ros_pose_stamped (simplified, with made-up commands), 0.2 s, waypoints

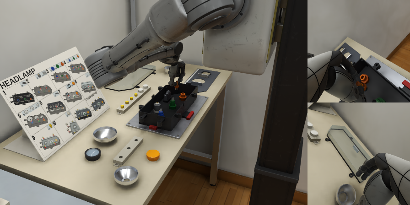R 524 -636 84, 0 0 -100, 90 43 0, 71, tips 12 8 134, 26 94 136, 7 94 136, -11 44 71. L 343 -278 116, 0 2 -100, 25 97 2, 0, tips 18 -39 122, 19 -61 124, 7 -48 69, -11 -45 62. Base. Camera -113 905 694, 38 -80 -47, -90 -43 -1
right_pose: {position: {x: 0.5241, y: -0.6363, z: 0.0838}, orientation: {x: 0.532, y: 0.847, z: 0.001, w: 0.000}}
right_gripper: {position: 0.0705}
right_thumb: {thumb_x: 0.0115, thumb_y: 0.0076, thumb_z: 0.1344}
right_index: {index_x: 0.0256, index_y: 0.0943, index_z: 0.1357}
right_middle: {middle_x: 0.0066, middle_y: 0.0944, middle_z: 0.1355}
right_ring: {ring_x: -0.0108, ring_y: 0.0437, ring_z: 0.0708}
left_pose: {position: {x: 0.3431, y: -0.2783, z: 0.1155}, orientation: {x: -0.126, y: -0.992, z: -0.008, w: 0.001}}
left_gripper: {position: 0.0000}
left_thumb: {thumb_x: 0.0178, thumb_y: -0.0394, thumb_z: 0.1221}
left_index: {index_x: 0.0194, index_y: -0.0613, index_z: 0.1237}
left_middle: {middle_x: 0.0072, middle_y: -0.0483, middle_z: 0.0694}
left_ring: {ring_x: -0.0106, ring_y: -0.0454, ring_z: 0.0624}
base: {forward: 0.0000, left: 0.0000, turn_left: 0.000}

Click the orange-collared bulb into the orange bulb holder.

right_thumb: {thumb_x: 0.0118, thumb_y: 0.0085, thumb_z: 0.1343}
right_index: {index_x: 0.0256, index_y: 0.0937, index_z: 0.1355}
right_middle: {middle_x: 0.0065, middle_y: 0.0940, middle_z: 0.1355}
right_ring: {ring_x: -0.0108, ring_y: 0.0437, ring_z: 0.0706}
left_pose: {position: {x: 0.3392, y: -0.3243, z: 0.0994}, orientation: {x: -0.186, y: -0.983, z: 0.002, w: 0.001}}
left_thumb: {thumb_x: 0.0178, thumb_y: -0.0431, thumb_z: 0.1205}
left_index: {index_x: 0.0201, index_y: -0.0566, index_z: 0.1217}
left_middle: {middle_x: 0.0072, middle_y: -0.0483, middle_z: 0.0693}
left_ring: {ring_x: -0.0105, ring_y: -0.0446, ring_z: 0.0631}
base: {forward: 0.0001, left: 0.0001, turn_left: 0.000}
